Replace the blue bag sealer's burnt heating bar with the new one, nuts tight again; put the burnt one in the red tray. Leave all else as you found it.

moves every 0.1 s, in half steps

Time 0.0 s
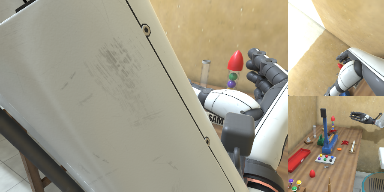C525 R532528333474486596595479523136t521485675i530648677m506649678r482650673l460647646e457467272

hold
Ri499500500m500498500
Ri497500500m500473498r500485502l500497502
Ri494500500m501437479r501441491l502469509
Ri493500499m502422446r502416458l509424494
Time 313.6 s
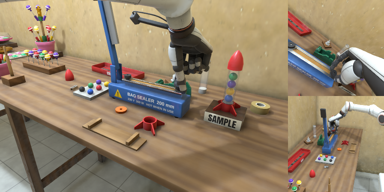C525 R530560397500600500555500583000t504551677i539578678m510563599r486558589l469558580e416496337

Rt514509499i494489496
Ri494489496
Rt514509498i494489496
Rt514510497i493489495
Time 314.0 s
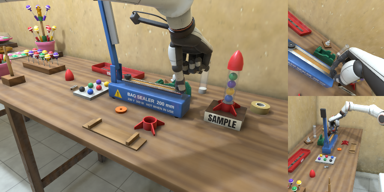C525 R530560397500600500555499583001t507549677i536579678m510563599r486558589l469558580e416496337

Rt515511497i493489495
Rt515513496i493488494
Rt515514496i494487495
Rt513515495i495486494
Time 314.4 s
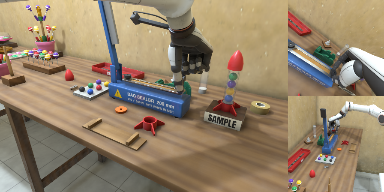C525 R530560397500600500555500583008t515545677i527584678m510563599r486558589l469558580e417496337

Rt512517495i497485495
Rt504500500i497501500
Rt501497500i499504500
Rt500496500i500505500
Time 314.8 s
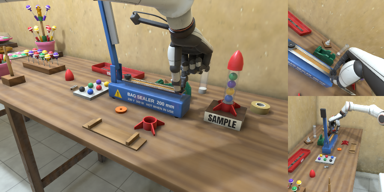C525 R530560397500600500555500583012t521542677i522587679m510563599r486558589l469558580e416496337

Rt497497499i504503499
Rt490501500i510500500
Rt484506500i515495500
Rt484509500i514492500
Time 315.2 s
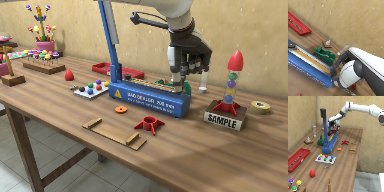C525 R530560397500600500555500583013t511541677i532588678m510563599r486558589l469558580e416496337

Rt492510499i507491499
Rt503512499i499489498
Rt511514498i494485496
Rt512514498i493485495
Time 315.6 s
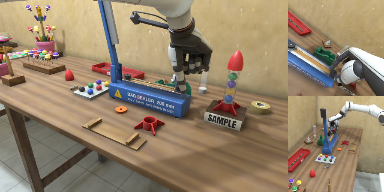C525 R530560397500600500555500583000t505551677i538579678m510563599r486558589l469558580e416496337

Rt514509499i494489496
Ri494489496
Rt515508498i493489495
Rt516509498i493489495
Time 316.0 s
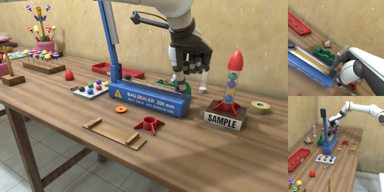C525 R530560397500600500555499584000t506551676i536580678m510563599r486558589l469558580e416496337

Rt517510497i493488495
Rt515513496i493487494
Rt515514495i494486494
Rt513516495i496485494
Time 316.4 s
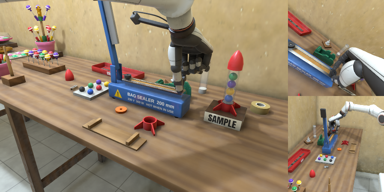C525 R530560397500600500555500583008t516544677i526584678m510563599r486558589l469558580e416496337

Ri499485495
Rt503498500i498503500
Rt501496500i499505500
Rt499496500i501505500
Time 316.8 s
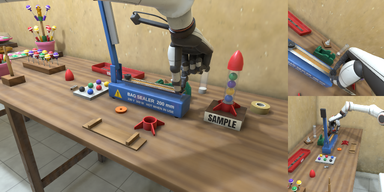C525 R530560397500600500555500583012t521541677i522587678m510563599r486558589l469558580e416496337

Rt493499500i507502500
Rt486504500i513497500
Rt483508500i515492500
Rt489509500i511491500
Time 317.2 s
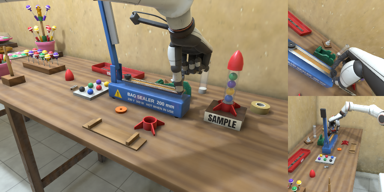C525 R530560397500600500555500583010t508543677i535586678m510563599r486558589l469558580e416496337

Rt498511499i502490499
Rt508514499i495487497
Rt512515498i492484495
Rt514509499i494489496
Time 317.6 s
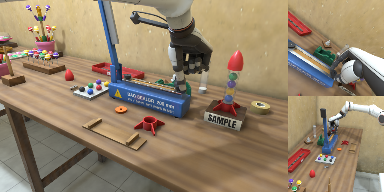C525 R530560397500600500555499583000t505551677i538578678m510563599r486558589l469558580e416496337

Ri494489496
Rt514509498i494489495
Rt514511497i494489495
Rt514512496i493488494
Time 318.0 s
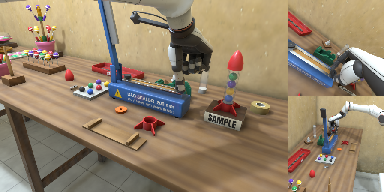C525 R530560397500600500555499583003t509548677i534581679m510563599r486558589l469558580e416496337

Rt515513496i493488495
Rt514514495i493487494
Rt513516495
Rt511517495i497485495
